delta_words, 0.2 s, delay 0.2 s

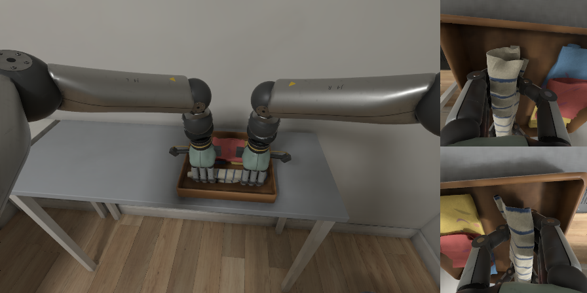R 98 528 457, -4 99 11, -8 10 -99, 0, tips 0 -4 142, 23 11 146, 0 12 148, -23 12 146. L -44 529 470, 5 99 10, 9 -10 99, 1, tips 0 6 142, 23 -9 145, 0 -12 146, -23 -12 147. Base. Camera 553, 0 66 76, 100 0 0

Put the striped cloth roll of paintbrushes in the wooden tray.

R down 2 away 2 tipaway 0t500504498i500500500m500495498r500500500 L right 0 tipaway 0 close 1t500497499i500499500m500503499r500501499 B500500500
